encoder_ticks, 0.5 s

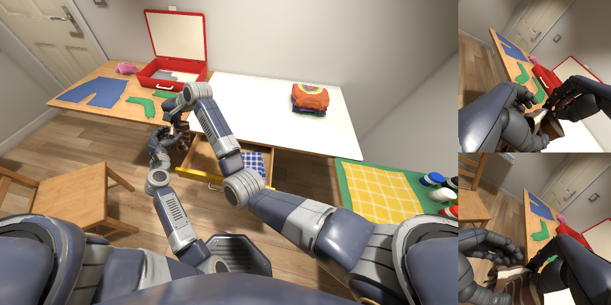R joints -42 61 14 53 8 -68 -27, 577 230 907, 11 17 -98, 54 81 21, 0, tips 14 37 124, 22 50 126, 8 53 126, -13 47 122, -27 49 109. L joints 89 -31 -62 112 32 -27 24, 537 232 892, 88 -43 -18, -44 -90 0, 57, tips 15 -11 124, 21 -83 125, 4 -83 125, -13 -83 122, -28 -85 109. Torso joints 500. Base. Head 0 54. Camera 106 1 1351, 58 0 -81, 0 -100 0
1573,2739,2206,2646,2143,1277,1746,0,14,37,124,22,50,126,8,53,126,-13,47,122,-27,49,109,3059,1695,1346,3326,2410,1746,2323,57,15,-11,124,21,-83,125,4,-83,125,-13,-83,122,-28,-85,109,500,0,0,2048,2049,2667

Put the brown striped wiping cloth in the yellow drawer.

1573,2740,2206,2646,2143,1277,1746,0,20,75,104,18,28,114,5,40,119,-12,47,121,-27,49,109,3058,1695,1347,3325,2411,1747,2323,28,15,-26,124,21,-67,126,4,-67,125,-13,-66,122,-28,-69,109,500,0,0,2048,2050,2667
